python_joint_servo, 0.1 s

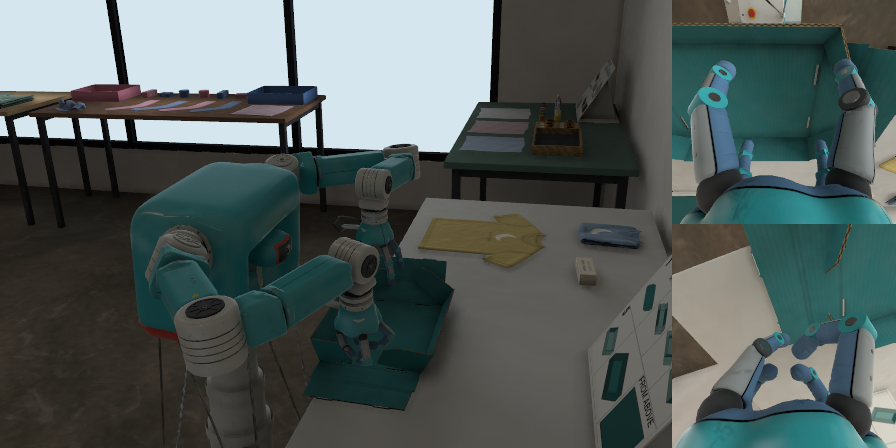R joints 72 72 -56 122 -82 87 -142, 397 -247 100, 0 13 -99, 89 46 6, 6, tips 0 0 123, 19 0 91, 0 20 91, -19 0 91. L joints 87 46 -63 124 -83 96 -129, 340 111 113, 0 0 -100, -70 71 1, 126, tips 0 71 124, 69 0 124, 0 -69 124, -69 0 124. Torso joints 346. Base. Camera 689 -1295 781, -28 89 -35, 96 28 -4
right.servo_j([1.250, 1.263, -0.974, 2.124, -1.430, 1.525, -2.484])
right.gripper.move(0.006)
right.move_thumb(0.000, 0.000, 0.123)
right.move_index(0.019, 0.000, 0.091)
right.move_middle(0.000, 0.020, 0.091)
right.move_ring(-0.019, 0.000, 0.091)
left.servo_j([1.516, 0.796, -1.103, 2.170, -1.457, 1.676, -2.245])
left.gripper.move(0.126)
left.move_thumb(0.000, 0.071, 0.124)
left.move_index(0.069, 0.000, 0.124)
left.move_middle(0.000, -0.069, 0.124)
left.move_ring(-0.069, 0.000, 0.124)
torso.move(0.346)
base.move(0.000, 0.000, 0.000)

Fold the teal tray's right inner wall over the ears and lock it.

right.move_index(0.020, 0.000, 0.091)
left.servo_j([1.515, 0.795, -1.104, 2.170, -1.459, 1.675, -2.245])
left.move_thumb(0.000, 0.073, 0.123)
left.move_index(0.073, 0.000, 0.123)
left.move_middle(0.000, -0.073, 0.123)
left.move_ring(-0.073, 0.000, 0.123)
